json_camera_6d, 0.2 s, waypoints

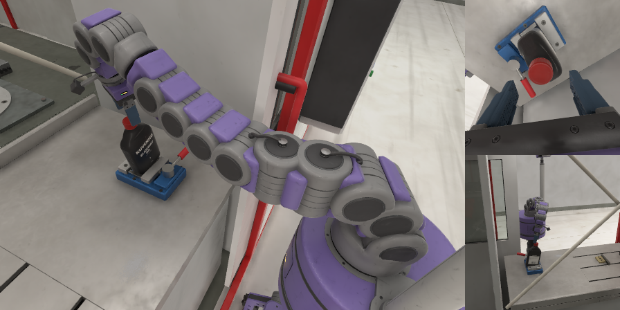R -305 -125 813, 0 58 82, -65 -63 44, 75. Base. Camera 1697, 9 -72 -69
{"arm": {"position": [-0.305, -0.125, 0.813], "rotation": [-0.764, 0.526, -0.374, -0.646, -0.625, 0.438], "gripper": 0.075}, "base": [0.000, 0.000, 0.000]}

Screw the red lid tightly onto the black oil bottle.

{"arm": {"position": [-0.304, -0.138, 0.800], "rotation": [-0.763, 0.526, -0.375, -0.646, -0.626, 0.437], "gripper": 0.075}, "base": [0.000, 0.000, 0.000]}
